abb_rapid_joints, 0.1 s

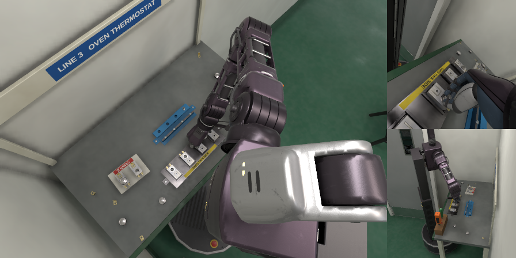R joints 14 76 -91 118 -9 -13 38, 168 -219 872, -3 -6 -100, 43 90 -7, 6, tips 13 28 104, 20 46 105, 5 47 105, -8 35 50, -18 34 45. Torso joints 854. Base. Camera 186 53 1824, 1 -32 -95, -97 -23 6
MoveAbsJ [13.8,75.7,-90.6,117.9,-9.2,-12.8,37.7], vmax, fine, tool0;
g_MoveTo 5.8;
Set_thumb [12.8,28.1,104.3];
Set_index [19.8,45.7,105.2];
Set_middle [5.5,47.3,105.2];
Set_ring [-8.4,35.1,50.0];
Set_little [-17.5,34.1,45.2];
Set_torso [854.0];
Set_base [0.0,0.0,0.0];

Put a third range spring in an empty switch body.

MoveAbsJ [13.1,75.0,-90.0,117.0,-9.7,-12.5,37.9], vmax, fine, tool0;
g_MoveTo 0.0;
Set_thumb [13.4,32.2,103.2];
Set_index [19.2,43.1,104.3];
Set_middle [5.3,44.7,104.0];
Set_ring [-8.5,35.3,49.8];
Set_little [-17.1,34.1,45.1];
Set_base [0.1,0.0,0.0];
